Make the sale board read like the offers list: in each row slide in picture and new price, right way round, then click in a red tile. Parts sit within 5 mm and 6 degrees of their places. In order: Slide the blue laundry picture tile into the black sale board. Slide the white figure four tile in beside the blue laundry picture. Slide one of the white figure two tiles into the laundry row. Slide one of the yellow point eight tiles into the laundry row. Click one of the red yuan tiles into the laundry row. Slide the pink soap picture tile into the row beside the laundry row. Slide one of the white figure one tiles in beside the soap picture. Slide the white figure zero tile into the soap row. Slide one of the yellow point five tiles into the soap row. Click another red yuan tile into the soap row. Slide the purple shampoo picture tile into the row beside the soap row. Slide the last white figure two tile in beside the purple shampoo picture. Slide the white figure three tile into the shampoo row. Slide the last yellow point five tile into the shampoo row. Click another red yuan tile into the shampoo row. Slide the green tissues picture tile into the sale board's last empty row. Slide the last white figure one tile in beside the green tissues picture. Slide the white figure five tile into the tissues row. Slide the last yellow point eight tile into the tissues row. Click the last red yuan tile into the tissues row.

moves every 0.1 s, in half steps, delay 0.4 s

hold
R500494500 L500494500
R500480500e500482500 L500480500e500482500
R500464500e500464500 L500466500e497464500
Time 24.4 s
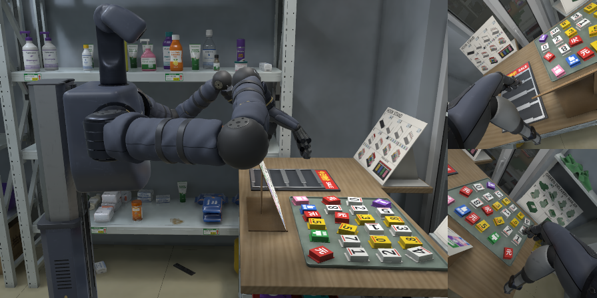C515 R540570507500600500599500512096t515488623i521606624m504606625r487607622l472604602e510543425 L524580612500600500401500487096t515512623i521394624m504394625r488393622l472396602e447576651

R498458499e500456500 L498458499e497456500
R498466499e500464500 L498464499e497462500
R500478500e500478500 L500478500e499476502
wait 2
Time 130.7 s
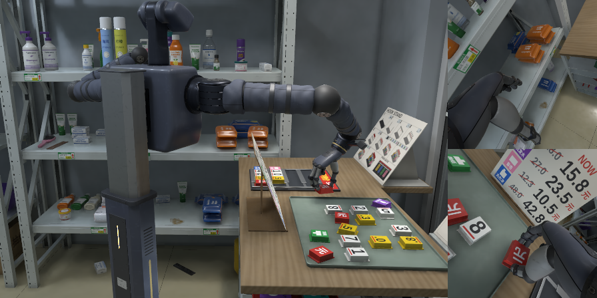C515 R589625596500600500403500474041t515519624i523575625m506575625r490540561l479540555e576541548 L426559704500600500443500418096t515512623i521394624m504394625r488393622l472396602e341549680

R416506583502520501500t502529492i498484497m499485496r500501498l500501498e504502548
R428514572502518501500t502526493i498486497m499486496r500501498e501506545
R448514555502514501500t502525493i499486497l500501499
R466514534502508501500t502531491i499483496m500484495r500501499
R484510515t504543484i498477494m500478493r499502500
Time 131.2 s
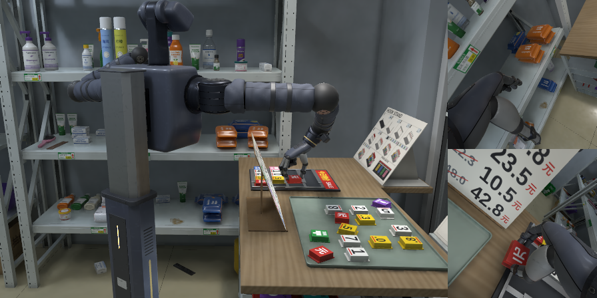C515 R565624619500600500400500494041t515519625i524575625m506575625r490541558l478541552e576540556 L426559704500600500443500418096t515512623i521394624m504394625r488393622l472396602e341549680

R496502505501502498500t506551476i497472491m499473489
R500500500t506553475i497471491m498472489
Rt506554474i497470490m498471488
R500504500t506552476i498471491m499472489r500500499
R497516500502500494500t505548479i498473492m500475490
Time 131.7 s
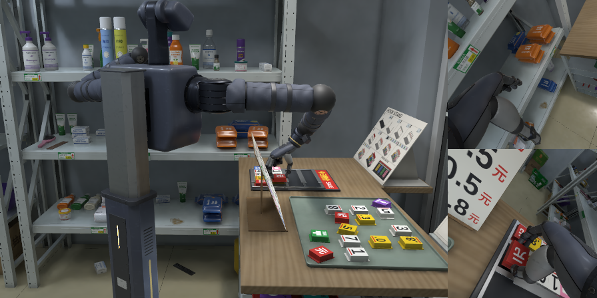C515 R555627630500600500400500502041t515518624i524575625m507575625r490543556l478542551e576542565 L426559704500600500443500418096t515512623i521394624m504394625r488393622l472396602e341549680

R494528500502500488500t504543484i499477494m500478493
R494526500501500490500t503537488i498480495m500481494
R496516502500500497500t503533490i499483496m500484495
R500510500500500506500t502529492i499485497m500485496
R504508498501500511500t502527493i499486497m499487496
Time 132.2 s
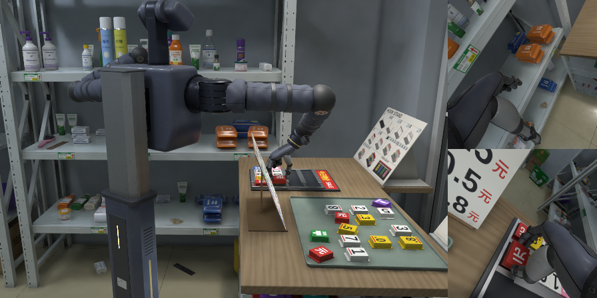C515 R554629630503600501400503503041t515518624i523574625m506574625r490543556l478542551e576542565 L426559704500600500443500418096t515512623i521394624m504394625r488393622l472396602e341549680

R503504497501500508500t502528493m499486496
R501504498t503535490i498482496m499483495
Rt504543484i498478494m499479492
Rt505548480i497475493m499476491
Rt505549480
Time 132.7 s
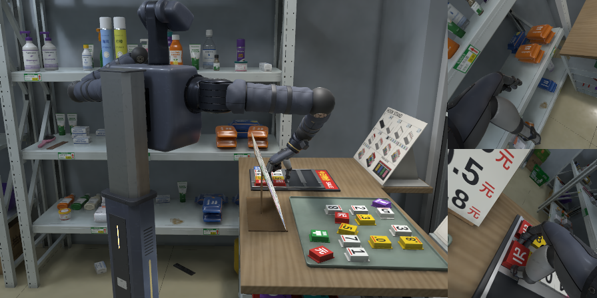C515 R554633630501600501400501503042t515517624i524574625m506575625r490543556l478542551e576544566 L426559704500600500443500418096t515512623i521394624m504394625r488393622l472396602e341549680

R500512500
R500520500t505548480i498475493
R500530500t505545483i499477494m499478492
R501538498t504543485i499478494m499479493e498514514
R501540498t504541486i498479495m499480494e498514514
Rt503540486i498481495m499482494e498516512
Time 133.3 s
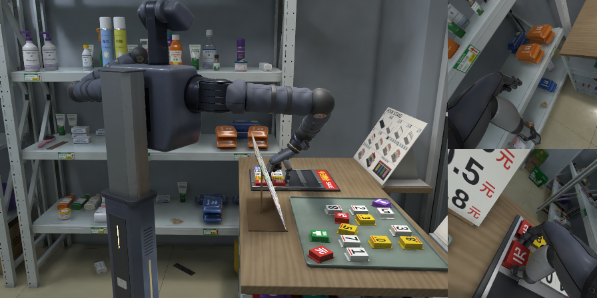C515 R554633630501600501400501503041t515518624i523574625m506574625r490543556l478542551e576545566 L426559703500600500443500418096t515512623i521394624m504394625r488393622l472396602e341549680

R501534498497500500500t503540487
R503526497t504543486i498480495m499481494
R503516497t505549480i497477493m499478492
R501506498t505551479i497475493m499476492
R501506498t505552478m499476491
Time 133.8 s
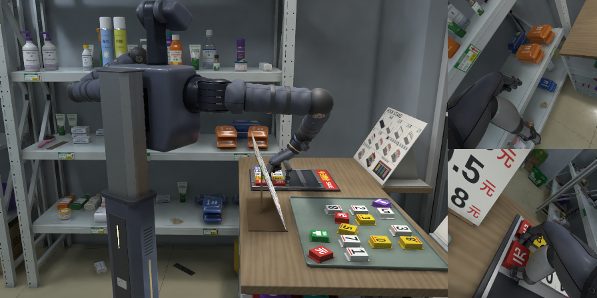C515 R554634630500600502400500503041t515516624i524573625m506573624r490543556l478542551e576545566 L426559703501600500443501418096t515512623i521394624m504394625r488393622l472396602e341549680

hold
Rt505549481i498476493m499477491
Rt505544484i498478494m499479492
R501506498t504539488i498481495m500482494
R501502498t503536490i498483496m500483495
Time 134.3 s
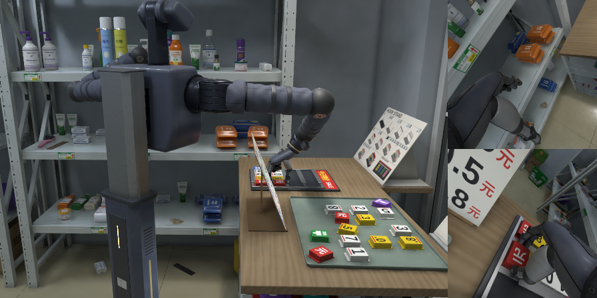C515 R554633630500600501400500503041t515517624i524573625m506573625r490543556l478542551e576545566 L426559704500600500443500418096t515512623i521394624m504394625r488393622l472396602e341549680

R501498498t503535490m500484495
R501496498t503534491i498484496m499485495
Rt503532492
Rt503534491m499484495
Rt504537489i499482496m499482494
Rt503529493i499486497m500486496
R500494500t501510499i500495499m500495499
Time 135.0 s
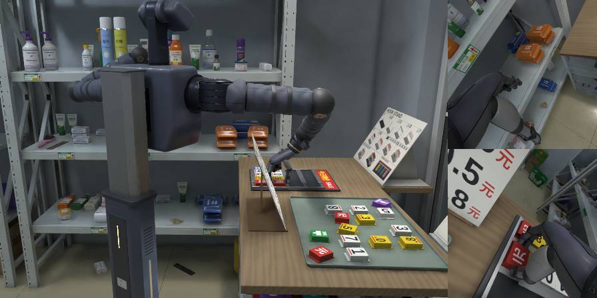C515 R554633630500600501400500503042t515517624i523574625m506574625r490543556l478542551e576545566 L426559704500600500443500418096t515512623i521394624m504394625r488393622l472396602e341549680

R501488498t500499500i500501500m500501500
R504472495500504500500t500498500i500502500m500502500e502482486
R510456488500510500500t500497500i499503500m500503500e502476470
R525460471500524500500t500493500i500506500m500506500r500499502l500499501e501478443
R540474456500540500500i500506500m500507500r500498504l501498503e497486421
R553488440500552500500t500497500r500499503l501498506e489494402
R563496433500560500500t500500499r500499506l500499504e482498395
R567502431500564503500t500501500e475500397
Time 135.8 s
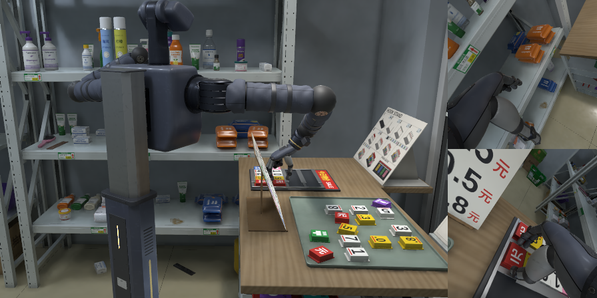C515 R555628629500600501400500507046t515515625i523576626m506576626r490543556l478542551e577542562 L426559704500600500443500418096t515512623i521394624m504394625r488393622l472396602e341549680

R567502434500564503500t500501500r500500504l500500502
R570500436500564500500r500500502
R572500440498564499500r500500502
R574500444498564499500l501500501
R577500447500564500500l501500501
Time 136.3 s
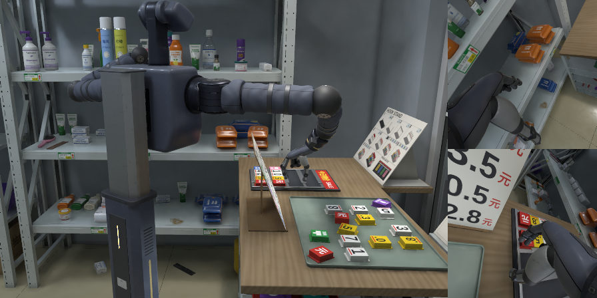C515 R570624614500600501415499553056t515510624i523582626m506583626r490541562l478540556e573540537 L426559704500600500443500418096t515512623i521394624m504394625r488393622l472396602e341549680

R580500453500564500500r500499501
R582500457500564500500l500500501
R585500459500564500500l500499501
R585500462500564500500
R587500466498564499500
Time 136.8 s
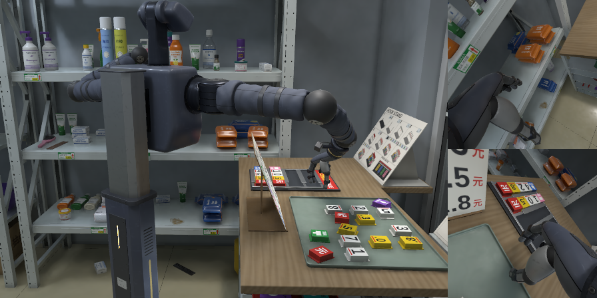C515 R590624598500600501460499592056t515511624i523582626m506583626r490541565l478540558e565541518 L426559704500600500443500418096t515512623i521394624m504394625r488393622l472396602e341549680

R588500470498564499500
R590500474498564499500
R590502477498564499500
R583514479500558500500
R572526483501548498500
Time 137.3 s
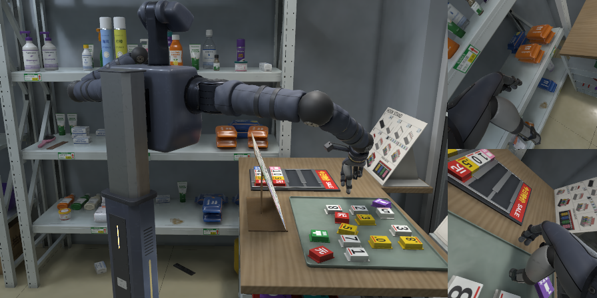C515 R613624588500600501519500598056t515511624i523582626m506583626r490540566l478539559e561541513 L426559704500600500443500418096t515512623i521394624m504394625r488393622l472396602e341549680

R554532489498536499500
R535530493498524499500
R515518497498512499500
hold
R500500500
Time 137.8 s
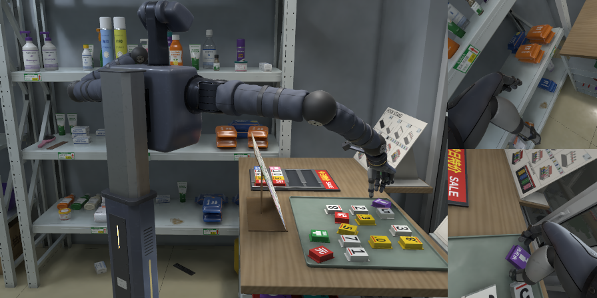C515 R636627581499600501568500574056t515511624i523582626m506583626r490540566l478539559e565542519 L426559704500600500443500418096t515512623i521394624m504394625r488393622l472396602e341549680

hold
hold
hold
hold
R502514501
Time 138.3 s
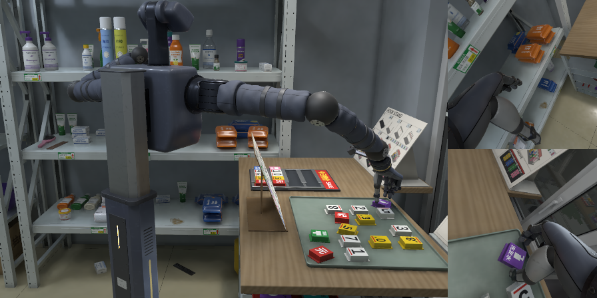C515 R640631581500600500576500565056t515511624i523582626m506583626r490540566l478539559e568543523 L426559704500600500443500418096t515512623i521394624m504394625r488393622l472396602e341549680

R502528501
R500524500
hold
R500500500
hold
Rt500504500i500496500m500495500
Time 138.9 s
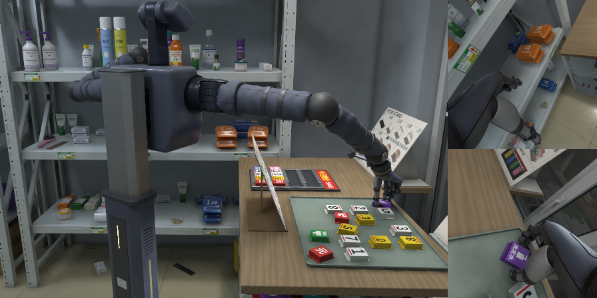C515 R641634581500600500575500566056t515511624i523582626m506583626r490540566l478539559e568544525 L426559704500600500443500418096t515512623i521394624m504394625r488393622l472396602e341549680

R499500502t500512500i500488500m500487500
Rt500512500
R499498502t500511500i500495500m500494500
R500496500t501504499i500498499m500497498
R500486500t501515497i499492498m500492497r500501498l501500498
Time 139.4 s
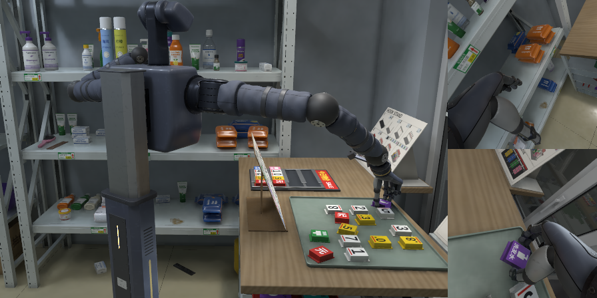C515 R641635581500600500576500566052t515513624i523580626m506580626r490540566l478539559e569544526 L426559704500600500443500418096t515512623i521394624m504394625r488393622l472396602e341549680

R497472500t502525493i499486497m500487495r500500497
R487460510500496500500t502529492i499486497m499486495l501501497
R472454521500490500500t502529492i499484496m499485495r500500497
R449464538500482500500r500500497l501501498
R426480553500474500500r500500497l500500498
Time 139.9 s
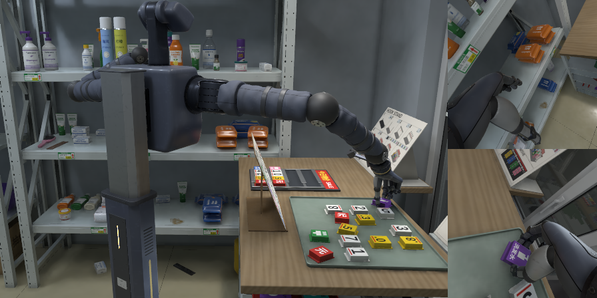C515 R640633581500600500575500566039t515519624i523573625m506573625r490540565l479539558e568543525 L426559704500600500443500418096t515512623i521394624m504394625r488393622l472396602e341549680

R410490565500468500500t503529492r500500497l500500498
R402496572500466500500
R400498575502464501500r500501497l500501498
R397500575500464503500
R397500575499464502500
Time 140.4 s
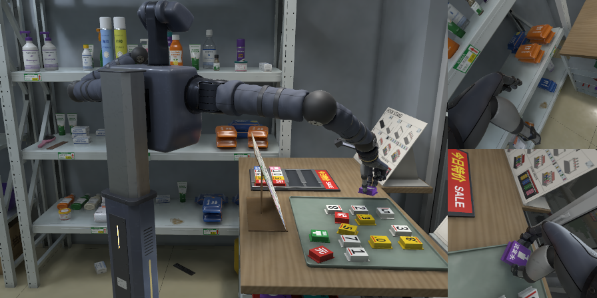C515 R627624590501600500564500577038t515519624i524572625m506573625r490540561l479540555e565541518 L426559704500600500443500418096t515512623i521394624m504394625r488393622l472396602e341548680

R398500576500464500500r500501498l500501498
R398500576502462501500
R399502572502464501500e523502541
R409506567500468500500r500502499e524500546
R421510559500472500500e522502551
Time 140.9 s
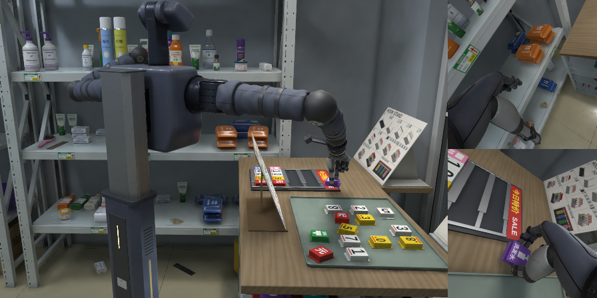C515 R600624610501600500536500593038t515519624i524572625m506573625r490541558l478541552e566541519 L426559704500600500443500418096t515512623i521394624m504394625r488393622l472396602e341548680

R441514542500480503500
R464512527502486501500
R482508511
hold
hold
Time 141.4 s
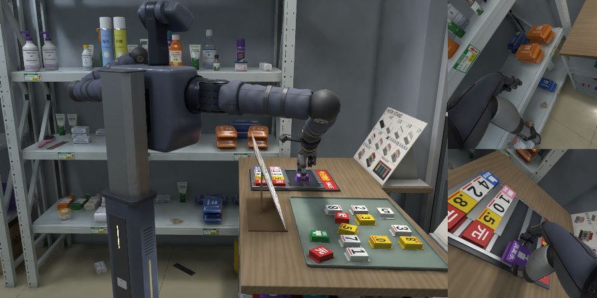C515 R576626627500600500506500600038t515519624i524572625m506573625r490543556l478542551e571542531 L426559704500600500443500418096t515512623i521394624m504394625r488393622l472396602e341549680

R500500500
R500502500500500503500
R500516500499500510500
R502530501500500518500
R504528501
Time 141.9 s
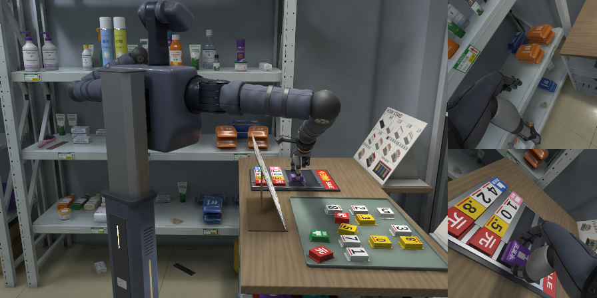C515 R572627630500600500502500600038t515519624i524572625m506573625r490543556l478542551e572543534 L426559704500600500443500418096t515512623i521394624m504394625r488393622l472396602e341548680

R504518501
R500512500500500494500
R496508502499500489500
R495502506
R498500509
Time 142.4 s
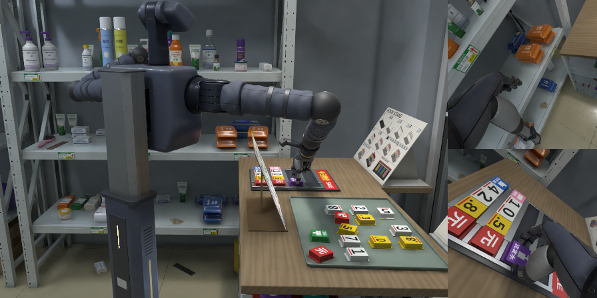C515 R572632630491600500502500600038t515519624i524572625m506573625r490543556l478542551e573544537 L426559704500600500443500418096t515512623i521394624m504394625r488393622l472396602e341548680

hold
R500500503
R499500502501500498500
hold
hold
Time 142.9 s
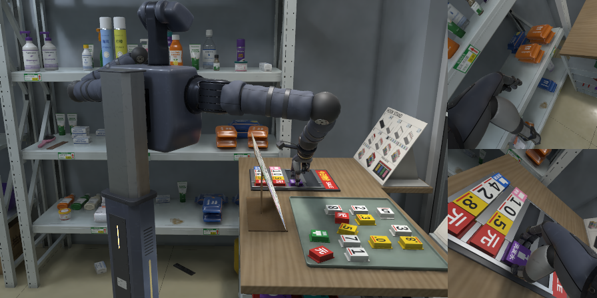C515 R572634631496600500502500600038t515519624i524572625m506572625r490543556l478542551e573545538 L426559704500600500443500418096t515512623i521394624m504394625r488393622l472396602e341548680

R500500518
R502500538
R503500558
R502500565e512502563
R501500554
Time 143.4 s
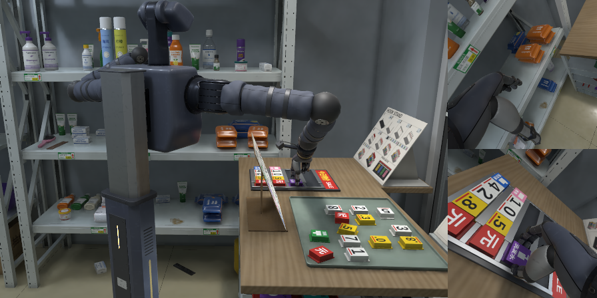C515 R572634631497600500502500600038t515519624i524572625m506572625r490543556l478542551e573545539 L426559704500600500443500418096t515512623i521394624m504394625r488393622l472396602e341548680

R501500535
R500500516
hold
hold
hold
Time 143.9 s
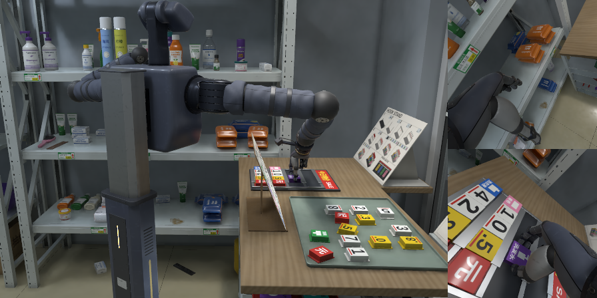C515 R572634646497600500502500600038t515519624i524572625m506572625r490543556l478542551e576546551 L426559704500600500443500418096t515512623i521394624m504394625r488393622l472396602e341548680

R500498500t503522494i498488497m500489497
R501492498t501508499i499496499m500496499
R504474493t500499500i500501500m500501500
R509456484t499498500i501502500m500502500
R522456459t499497500i501504500m500503500
R534472432t500491500i500509500m500509500r500499502l500499501
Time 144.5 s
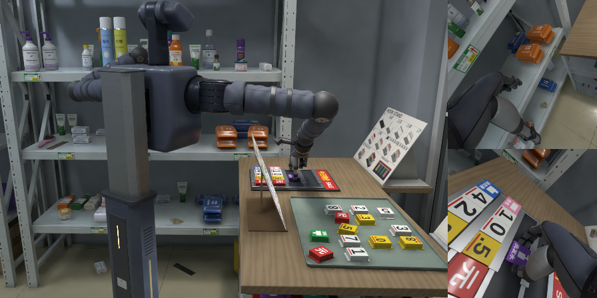C515 R573633647497600500502500600038t515519624i524572625m506572625r490543556l478542551e576546553 L426559704500600500443500418096t515512623i521394624m504394625r488393622l472396602e341549680

R545484410498502499500t500493500r500498506l501498505
R553492398r500498505l500499504
R555498392t500499500m500502500r500497504l500499503
R555498392500500500500r500499505l501498503
R558500392l501498503
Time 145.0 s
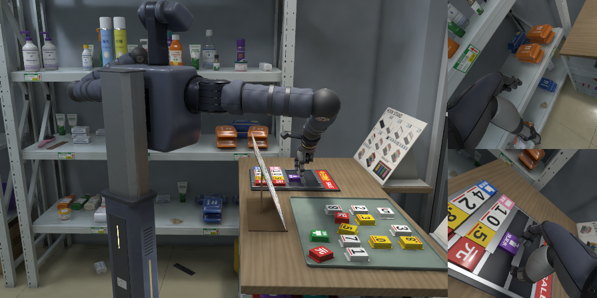C515 R578625636497600501502500600050t515513625i524579625m506579625r490542557l478541551e574543542 L426559704500600500443500418096t515512623i521394624m504394625r488393622l472396602e341549680

R558500392500502497500
R557502393r500500502l500500501
R555502392l500501501
R555500392e472498465
R557502393498500499500l500501501e476502472
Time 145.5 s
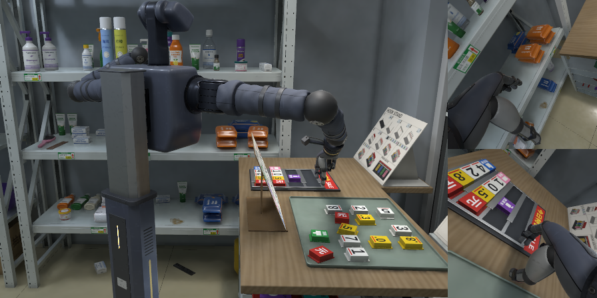C515 R594624607498600500504500600056t515511624i524582625m506582625r490540565l479538557e566542521 L426559704500600500443500418096t515512623i521394624m504394625r488393622l472396602e341549680

R551514404l500500501e487504484 Le497498497
R543526416498502499500
R532530441
R522528461
R510516482
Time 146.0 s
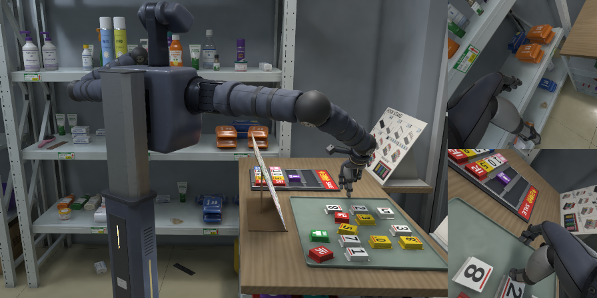C515 R609625578499600500505500600056t515511624i524582625m506582625r491540566l479539559e559540509 L426559704500600500443500418096t515512623i521394624m504394625r488393622l472396602e340548680

R502506494
hold
hold
R500516500
R502530501
